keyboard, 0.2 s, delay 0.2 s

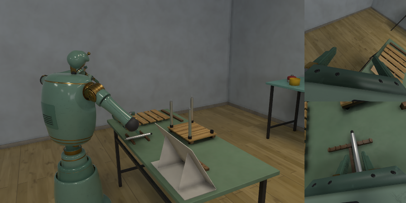R -151 758 1834, 60 76 27, 41 0 -91, 38. L -580 464 2374, 38 61 70, 88 1 -48, 110. Base. Camera 828, -1 28 96, 100 4 0

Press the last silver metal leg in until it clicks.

R> d2 f13 w1
